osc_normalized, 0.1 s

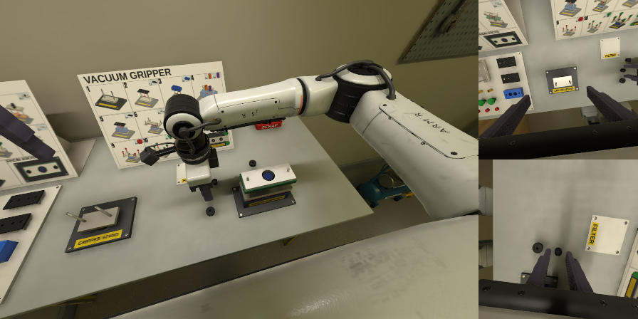R 386 17 861, 0 0 -100, 100 -1 0, 34. L 401 331 1083, 0 0 -100, 0 -100 0, 128. Base. Head -14 51. Camera 144 -19 1287, 61 -15 -78, -24 -97 0

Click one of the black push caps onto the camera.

[0.000, -0.002, -0.047, 0.000, 0.000, 0.000, 0.47, 0.000, 0.000, 0.000, 0.000, 0.000, 0.000, -1.00, 0.000, 0.000, 0.000, 0.000, 0.000]
